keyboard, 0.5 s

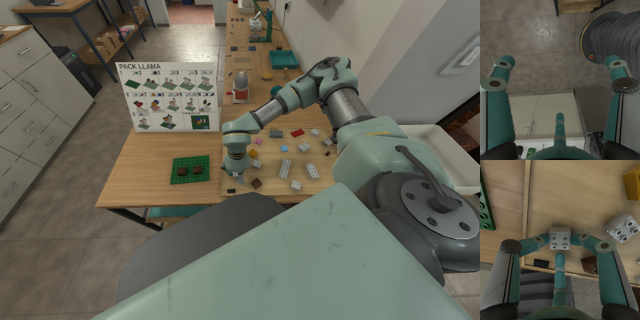R -9 568 310, 0 100 1, 97 0 -23, 33, tips 0 -26 146, 21 13 146, -20 11 146. L -520 271 -35, 0 100 0, 89 0 45, 142, tips 0 82 147, 71 -41 147, -71 -41 147. Base. Head -27 56. Camera 1437, 0 83 56, 100 0 0

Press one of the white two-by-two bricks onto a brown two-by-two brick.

R> a5 r15 w1 x26 thumb 0 8 -3 index -6 -7 -3 middle 6 -3 -2
